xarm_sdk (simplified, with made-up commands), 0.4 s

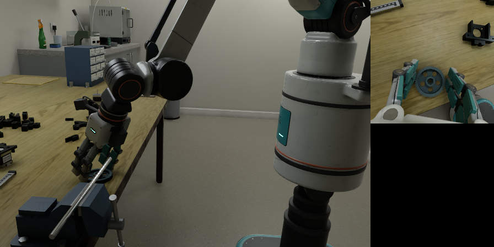R 674 331 28, 37 -21 -90, -50 -87 0, 70. Camera 415 1008 362, 5 -95 -30, -100 -7 4
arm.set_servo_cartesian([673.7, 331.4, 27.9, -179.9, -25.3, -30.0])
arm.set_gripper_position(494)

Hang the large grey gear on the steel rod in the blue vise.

arm.set_servo_cartesian([672.1, 329.7, 44.0, -176.9, -22.7, -34.6])
arm.set_gripper_position(432)
